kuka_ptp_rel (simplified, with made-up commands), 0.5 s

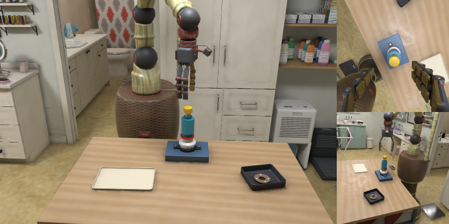R joints -24 0 24 95 0 61 138, 497 211 1147, 0 0 -100, 92 -40 0, 93. Torso joints 250. Base. Camera 1662 164 1545, -92 -2 -39, -2 100 -1

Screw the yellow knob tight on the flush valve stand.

PTP_REL {A1 0.83, A2 -8.00, A3 -1.97, A4 4.80, A5 0.00, A6 5.18, A7 -0.87}
GRIP(132.0)
